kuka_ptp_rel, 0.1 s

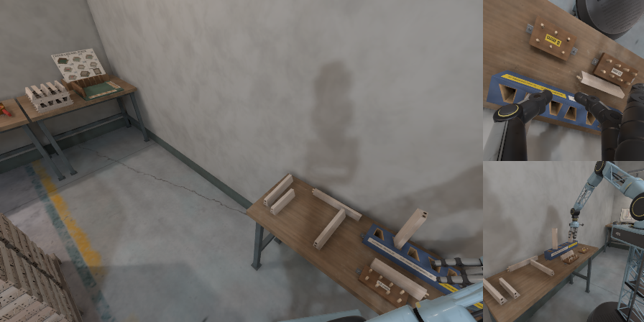R joints 87 50 14 94 -10 43 -130, 232 -667 178, 4 11 -99, 49 87 12, 40, tips 0 -33 176, 30 121 160, 0 31 178, -30 124 157. Torso joints 579. Base. Camera 24 192 1021, 76 -10 -64, -13 -99 0

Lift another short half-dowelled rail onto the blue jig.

PTP_REL {A1 0.05, A2 0.97, A3 0.78, A4 1.68, A5 -0.34, A6 -1.51, A7 -1.20}
GRIP(40.4)
